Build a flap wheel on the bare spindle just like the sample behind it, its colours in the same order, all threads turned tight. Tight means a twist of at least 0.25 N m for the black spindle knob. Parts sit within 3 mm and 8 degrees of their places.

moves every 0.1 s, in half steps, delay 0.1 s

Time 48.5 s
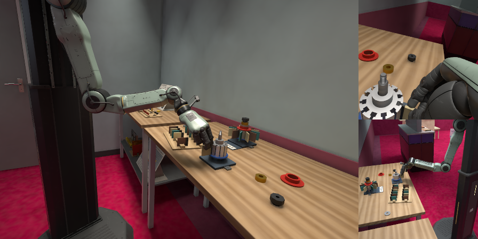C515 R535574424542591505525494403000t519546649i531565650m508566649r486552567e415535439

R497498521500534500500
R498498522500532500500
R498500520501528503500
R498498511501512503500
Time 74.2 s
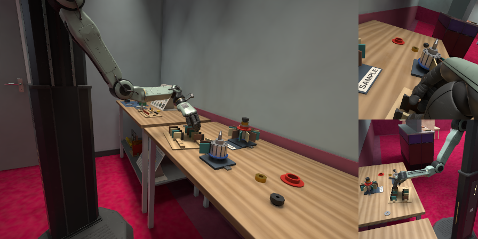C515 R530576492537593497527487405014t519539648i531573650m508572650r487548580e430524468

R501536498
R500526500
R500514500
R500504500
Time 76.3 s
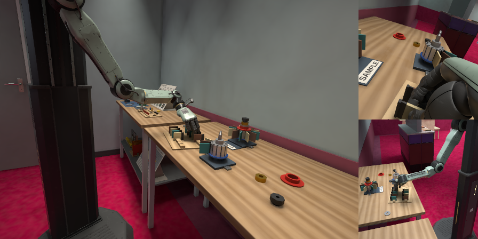C515 R530583492537593497527487405000t520546648i531565650m509565649r487549574e430523469

R499460497r500501497
R498442487
R498430473499496502500r500501497
R494432448499492502500
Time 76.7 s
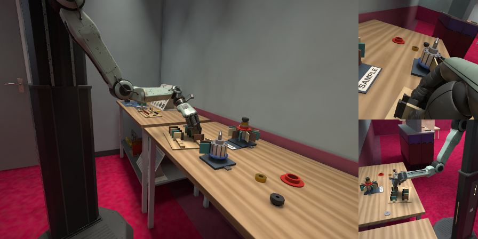C515 R530573490536593497527487405000t520546648i531565650m508565650r487550571e428525466

R491444425500490500500
R492462409501488498500r500501498
R493476403501488498500
R496484402500488500500
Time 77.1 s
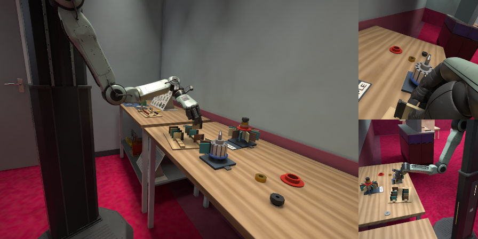C515 R528562473536593501535488407000t520546648i531565650m508565650r487551568e420532454

R500484402500488500500
R506484401500488500500
R510484401500486500500
R516484403502486501500
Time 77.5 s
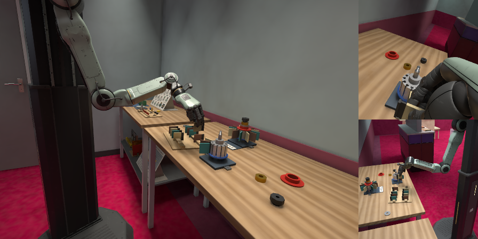C515 R529558451535593506545489411000t520546648i531565650m508565650r487551567e414535444

R524486405503488499500
R526490410501488498500
R524494417500490500500
R523506427500492500500
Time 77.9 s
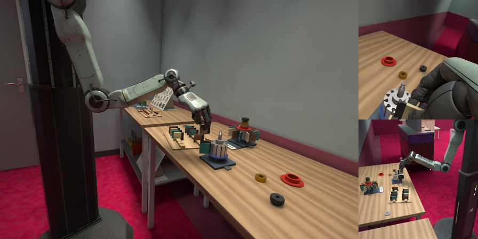C515 R534555430534593511554491416000t520546648i531565650m508565650r487551567e415535438

R519520441498492499500
R512524465
R503522488
R500514500500500500500
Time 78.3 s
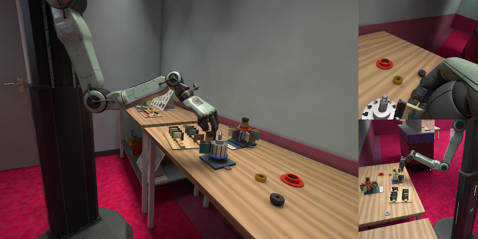C515 R538559420533594513558491419000t520546648i531565650m508565650r487551567e415535435

hold
hold
hold
R499502502500504500500
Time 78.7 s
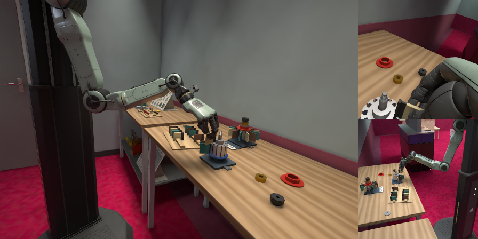C515 R538560420533594513558491419000t520546648i531565650m508565650r487551567e415535435

R500504504499510502500
R499504506499512502500
R500506504500508500500
R500508500500504500500
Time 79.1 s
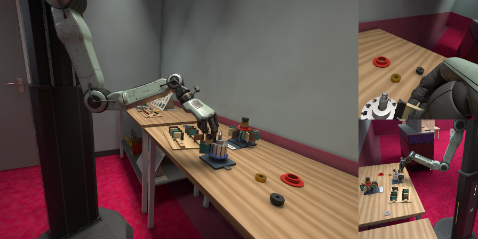C515 R537561420533594510553491415000t520546648i531565650m508565650r487551567e416534436

R498510499
R500508500
R500508500
R500508500
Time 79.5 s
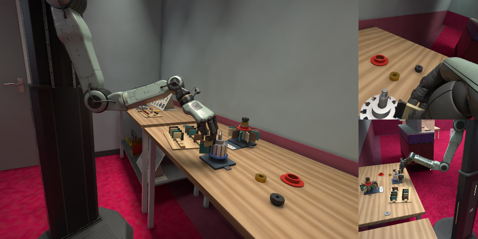C515 R537563420533594510552491415000t520546648i531565650m508565650r487551567e416535436

R500510500
R500508500
hold
hold
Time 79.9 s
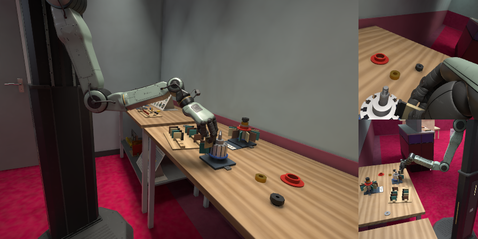C515 R537565420533594510552491415000t520546648i531565650m508565650r487551567e415535436

hold
R500520500
R500540500
R498544499
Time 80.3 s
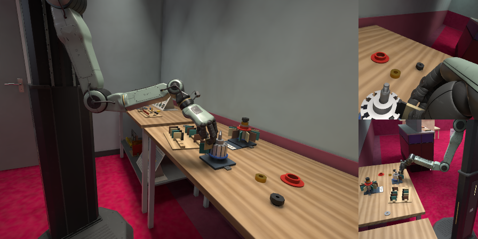C515 R537570420533594510552491415000t520546648i531565650m508565650r487551567e415535436

R497538501
R497526505500508500500
R494512510500518500500t501514495
R492502516500528500500
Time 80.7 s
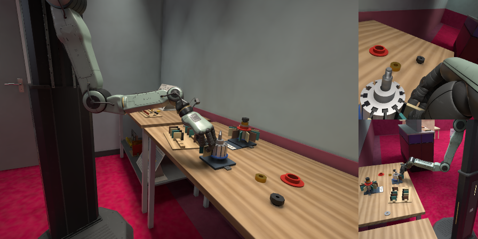C515 R537575421534594508546491412000t520546648i531565650m508565650r487551567e415535437

R492502521500536500500
R493500524500538500500
R493500524499536502500
R496500523499536502500
